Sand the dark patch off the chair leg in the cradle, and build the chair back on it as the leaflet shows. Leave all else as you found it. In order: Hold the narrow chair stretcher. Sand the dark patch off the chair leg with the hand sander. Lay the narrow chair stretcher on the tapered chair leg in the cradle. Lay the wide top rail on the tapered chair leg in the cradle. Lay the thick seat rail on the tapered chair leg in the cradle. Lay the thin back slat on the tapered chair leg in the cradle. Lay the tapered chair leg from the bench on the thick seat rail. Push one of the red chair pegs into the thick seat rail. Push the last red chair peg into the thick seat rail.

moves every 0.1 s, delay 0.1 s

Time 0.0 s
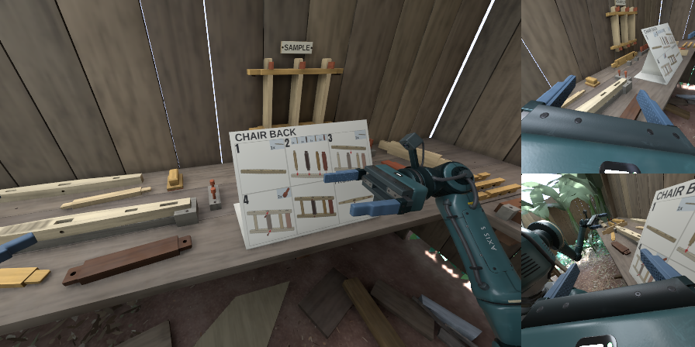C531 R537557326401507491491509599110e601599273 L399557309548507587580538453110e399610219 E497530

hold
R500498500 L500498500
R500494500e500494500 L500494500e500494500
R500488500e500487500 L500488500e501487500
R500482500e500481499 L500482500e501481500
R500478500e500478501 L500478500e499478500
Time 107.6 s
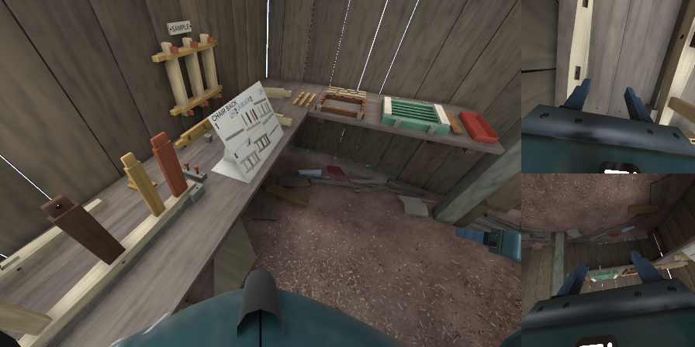C544 R627604306516575564403501524080e587613225 L347615293511597522589500454062e380583221 E500543

L499501500
L491503502
L482506503500499500500
L473510505500498500500
L467513506500498500500
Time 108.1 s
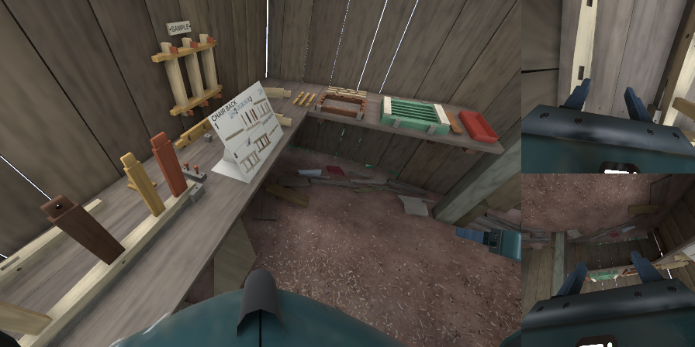C544 R627604306516575564403501524080e586613225 L341616294511597523589500455062e378581224 E500543

L467512506500498500500
L473510505
L480507504501499500500
L487504503
L493502501
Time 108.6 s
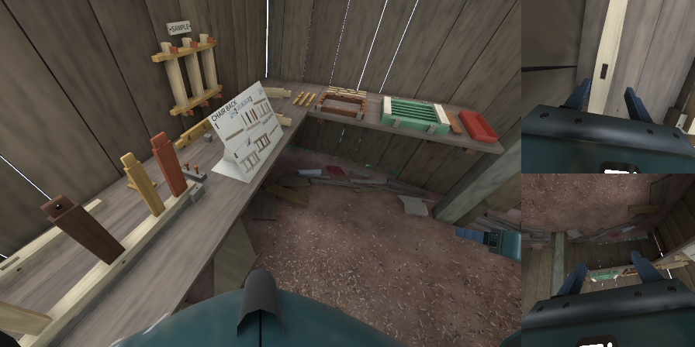C544 R627604306516575564403501524080e586613225 L327622297512597523590499457062e374576232 E500543

L497501500
hold
hold
L499511501
L498523501
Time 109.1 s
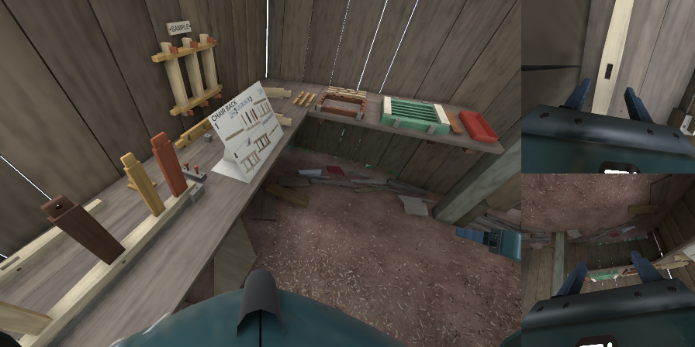C544 R627604306516575564403501524080e586613225 L326624297511597524590500457062e374576233 E500543

L498531501
L498533501500500501500
L499531501
L499526500
L499519500
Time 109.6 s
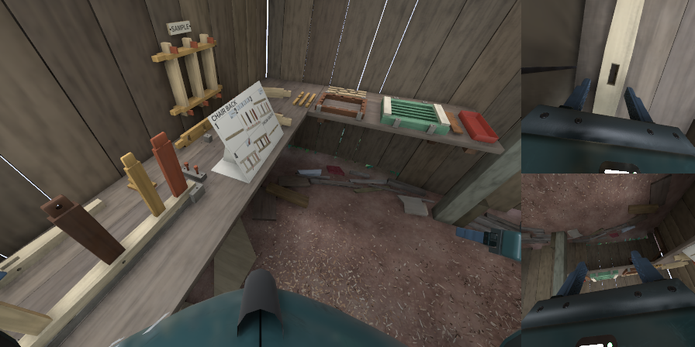C544 R627604306516575564403501524080e586613225 L325639297511597524590500457062e376580236 E500543

L500513500
L500507500
hold
hold
L500500500499500500460
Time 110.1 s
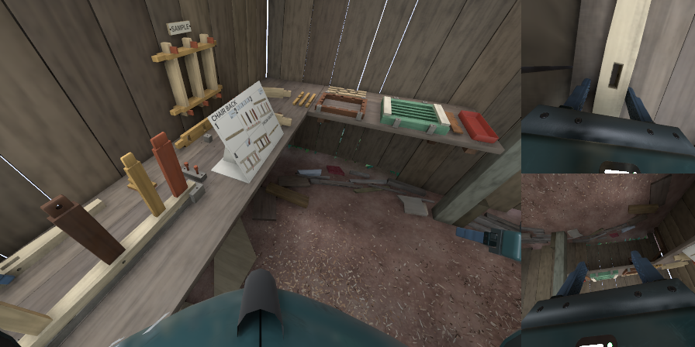C544 R627604306516575564403501524080e586613225 L325644297511597524590501457062e377581238 E500543

L500500500499500500460
L500500500500500500460
L500500500501500500460
L500500500500500500460
L500500500500500500490
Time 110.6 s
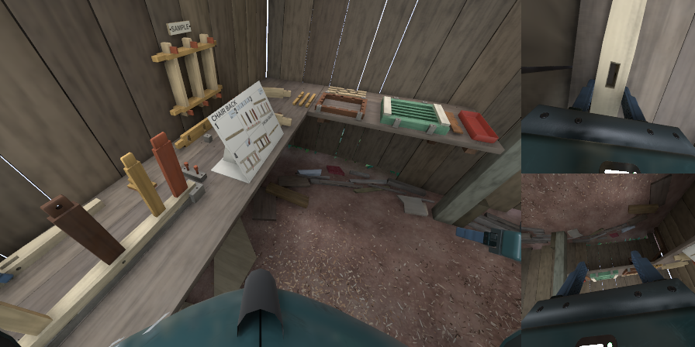C544 R627604306516575564403501524080e586613225 L325644297511597523590500457046e377581238 E500543

L500500500500500500490
L500500500500500500490
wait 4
L500489500
L500476500
L503461499e494489483
L509454496e494489478
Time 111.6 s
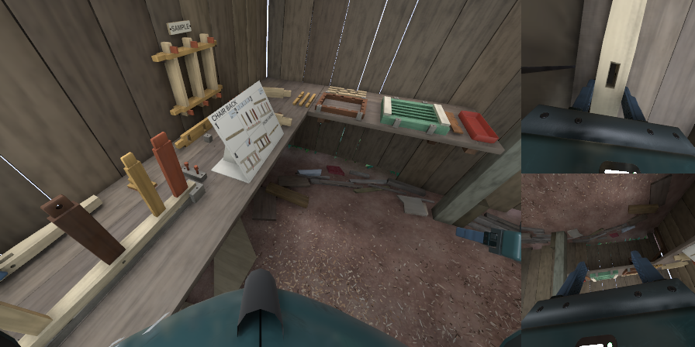C544 R627604306516575564403501524080e587613225 L325637297511597523591500458046e377580236 E500543

L514452493
L518455491
L520455491
L520457491
L517465492
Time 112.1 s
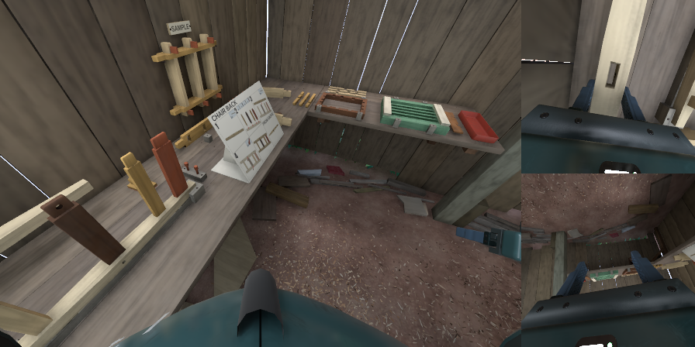C544 R627604306516575564403501524080e587613225 L335611293510597523590500457046e375577224 E500543

L512475494e499495491
L506486497e498494493
Le499497497
hold
hold
B500499502
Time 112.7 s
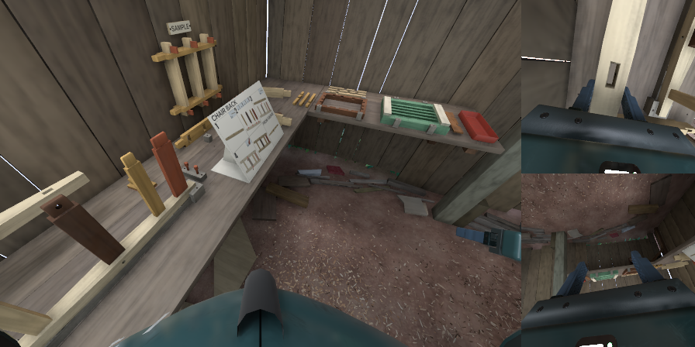C544 R627604306516575564403501524080e587613225 L338605291511597523590500457046e375576222 E500543

B501497509
L501498500 B504493520
B506488531
B508484541
B509480550
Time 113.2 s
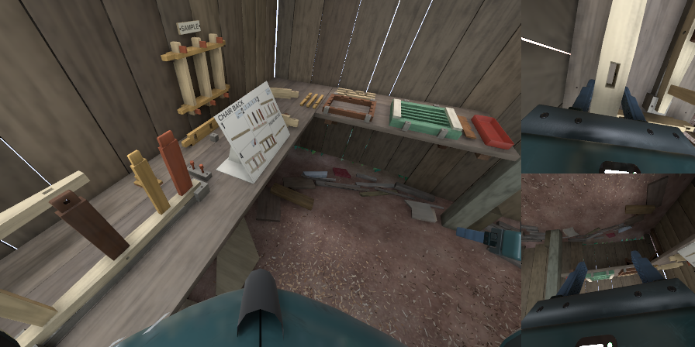C544 R627604306516575564403501524080e588613227 L338605291511597523590500457046e376576220 E500543

B511478558
L500499500 B512475565
B513473571
B514472575
B516471580
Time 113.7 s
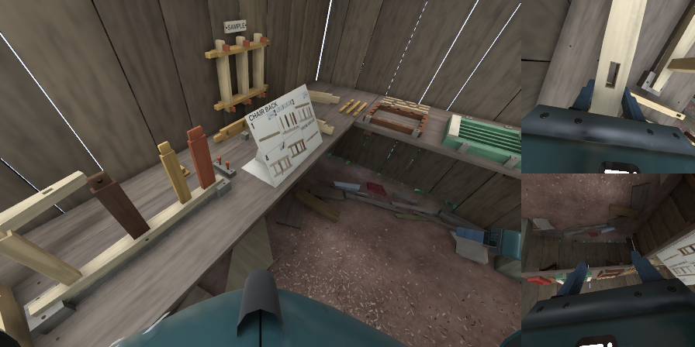C544 R627604306516575564403501524080e588613228 L338605291511597523590500457046e377576219 E500543

B516470580
B516470580
B515471578
B515471576
B514472572
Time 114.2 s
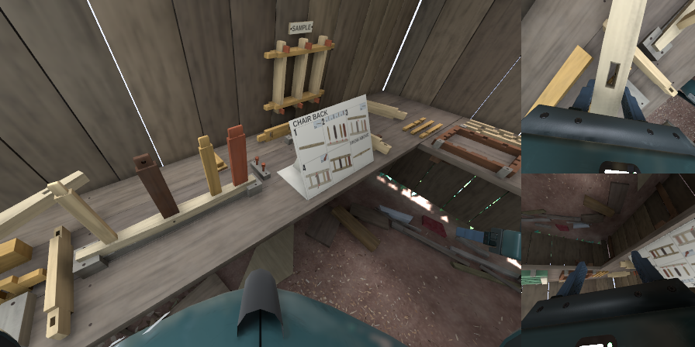C544 R627604306516575564403501524080e588613228 L338605291511597523590500457046e377576219 E500543

B512475565
B511478559
B509481551
B508484544
B506488534
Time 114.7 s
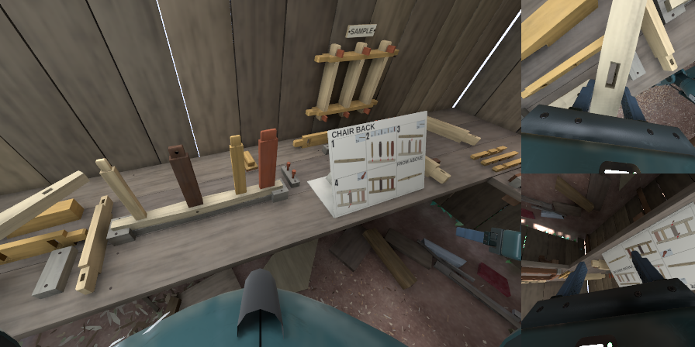C544 R627604306516575564403501524080e587613226 L338605291511597523590500457046e376576220 E500543

B504491523
B502495511
hold
hold
hold
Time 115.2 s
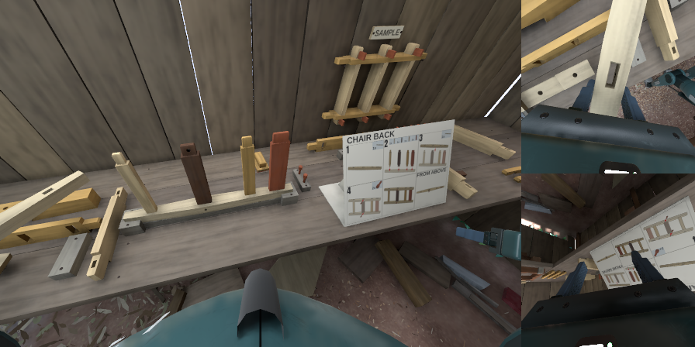C544 R627604306516575564403501524080e587613225 L338605291511597523590500457046e375576222 E500543

hold
hold
L500498504500506500500
L500499508500514500500
L500499513500521501500
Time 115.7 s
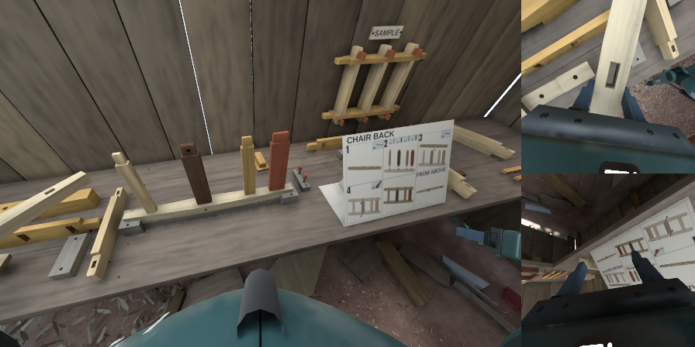C544 R627604306516575564403501524080e587613225 L338605293513597521586500448046e374574224 E500543

L500499516500525501500
L500498517500526500500
L500498517500526500500
L500498516500524501500
L500498514500521501500
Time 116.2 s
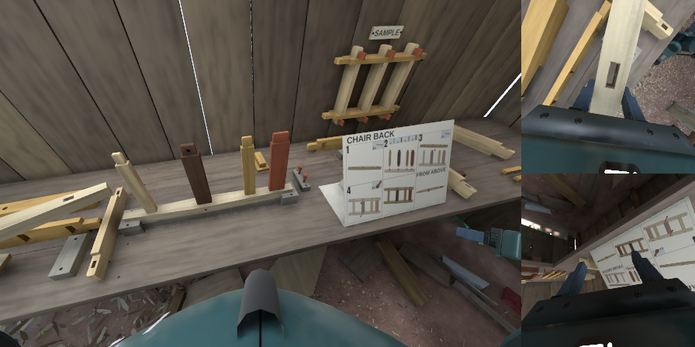C544 R627604306516575564403501524080e587613225 L338605301522597513552500414046e369561233 E500543

L499498512500519501500
L498498510500518500500
L498498510500518500500
L501497511500518500500
L506494514500522501500
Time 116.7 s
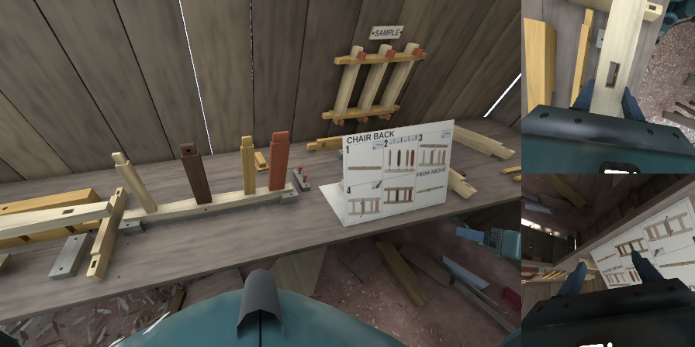C544 R627604306516575564403501524080e587613225 L337605307524597505522500402046e369557242 E500543

L511489516500526501500
L517483516500527500500
L522479516500527499500
L524477515501527500500e503494516
L525477515501527500500e502489512
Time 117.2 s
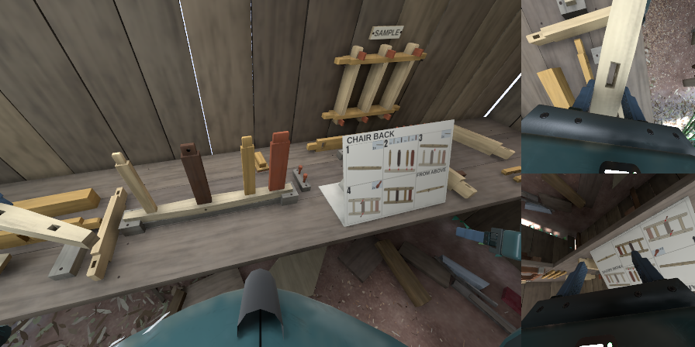C544 R627604306516575564403501524080e587613225 L345598315523597493473500404046e372559255 E500543

L525477514500527500500e501483511
L526477515500527500500e500477512
L525476515500527500500e501474512
L525476515500527500500e503475513
L525477515500526500500e504476514
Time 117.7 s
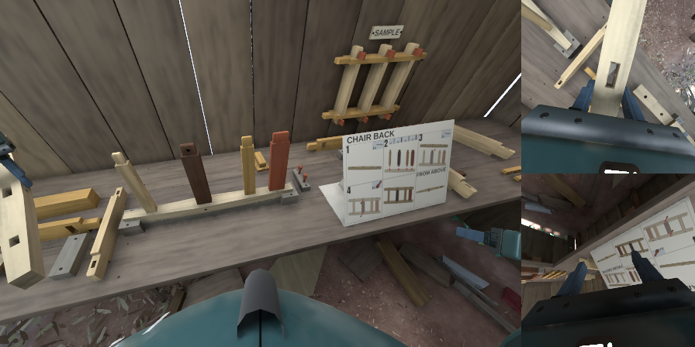C544 R627604306516575564403501524080e587613225 L359586323516597482428500431046e372549262 E500543

Re500500499 L524477515500526500500e506476514
Re500500498 L524476515501526500500e507476515
L525475515501527500500e509476516
Re500500501 L525476515500527500500e511477516
L524476516500527500500e512478515
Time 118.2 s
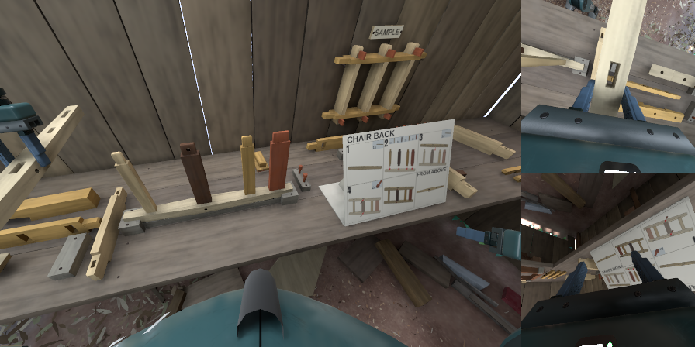C544 R627604306516575564403501524080e587613225 L372573331506597477403500475046e376536270 E500543

L525476516500527500500e514476516
L524477515500526500500e515478515
L525476516500527500500e516480515
L526477517501527500500e516481514
L528479517500527500500e519479514
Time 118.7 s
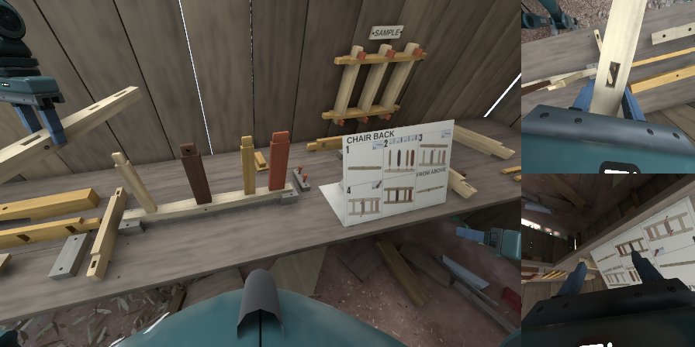C544 R627604306516575564403501524080e587613225 L386561340492597477405500532046e385523280 E500543

L534482518500527500500e522477514
L544487520500526500500e526478516
L552495522500524500500e528486519
L557502522500522500500e530493522
L559506522500520500500e532498523
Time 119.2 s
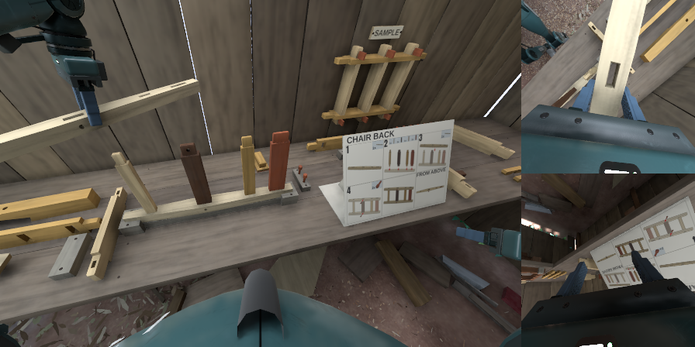C544 R627604306516575564403501524080e587613225 L407556351483597482427500569046e395515287 E500543

L559507521500519500500e535501523
L560507521500519500500e539503523
L559508521501519500500e541503521
L558507520501518500500e544503519
L550506517500516500500e542504515
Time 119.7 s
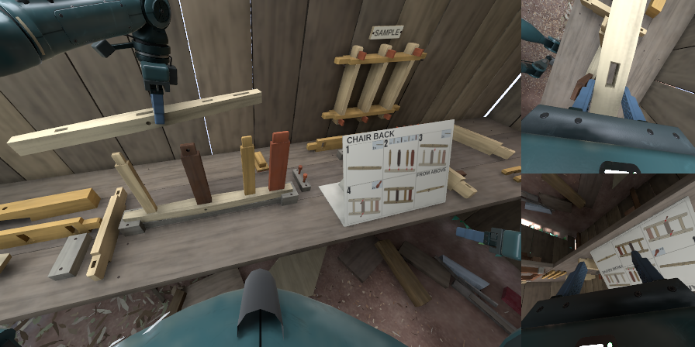C544 R627604306516575564403501524080e587613225 L441561363477597490460500592046e420516302 E500543

L541505514500513500500e537505511
L529503510500509500500
L517501506500505500500
L508500503500503500500
L503499501
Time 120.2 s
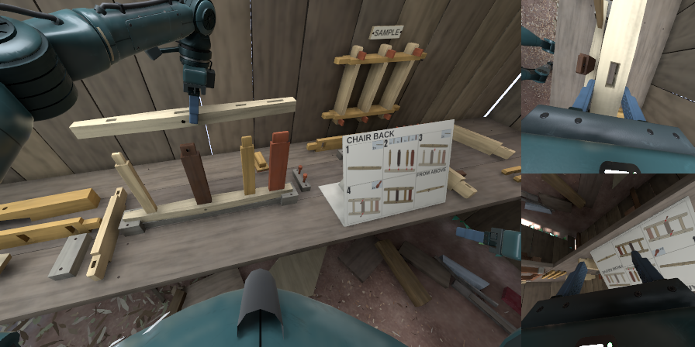C544 R627604306516575564403501524080e587613225 L455564368476597493475500597046e433518306 E500543

hold
hold
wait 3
L499498499500501500500
hold
hold
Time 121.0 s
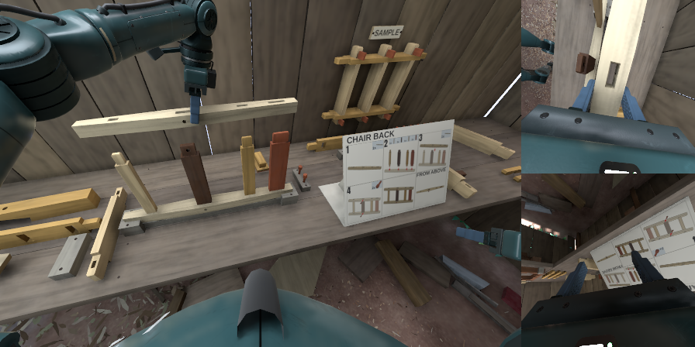C544 R627604306516575564403501524080e587613225 L455564368476597494476500597046e433518306 E500543

hold
L502498492
L504498484
L505498476
L506500471500501500500
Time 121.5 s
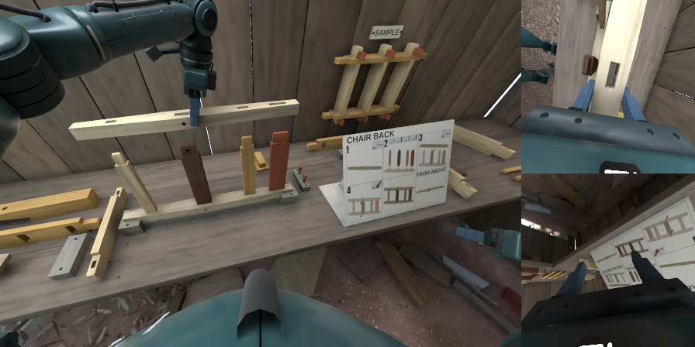C544 R627604306516575564403501524080e587613225 L456563364476597494476500597046e430517305 E500543

L505505474e480495493
L504509480e486498495
L503510487e492501498
L502508492499500500500e496501499
L501503496
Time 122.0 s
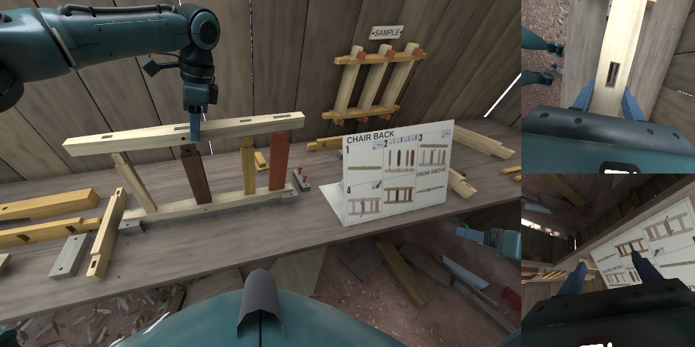C544 R627604306516575564403501524080e587613225 L459568353476597494477500597046e420516302 E500543

L500500498
hold
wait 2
L500500500
L500502500
L499504500
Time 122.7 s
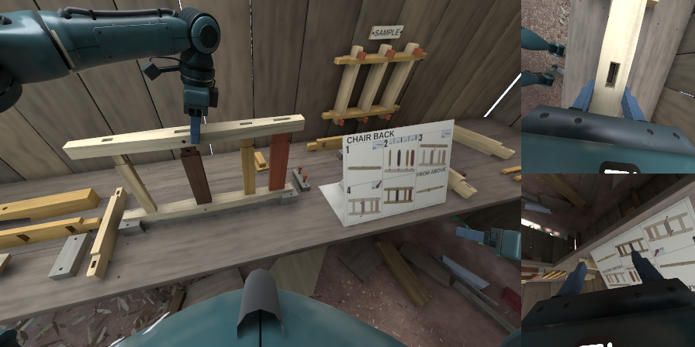C544 R627604306516575564403501524080e587613225 L458569353476597493477501597046e420516302 E500543

L499504499
L500504499
L501504500
L501504500
L500505500
